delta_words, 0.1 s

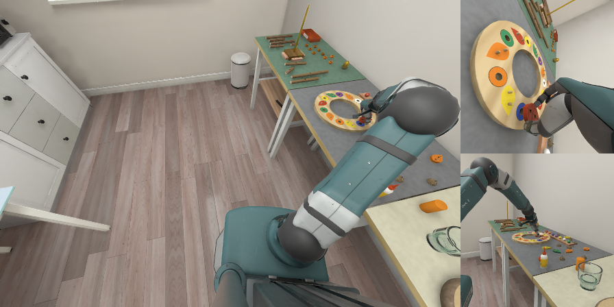R 654 564 553, 46 88 -8, 17 0 99, 21, tips 14 22 124, 16 70 125, 6 45 62. Base. Camera 628, 0 85 53, 100 0 0

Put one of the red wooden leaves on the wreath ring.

R right 36 down 4 away 27 tipright 1 close 15t501511498i501491498m500500500 B500500500
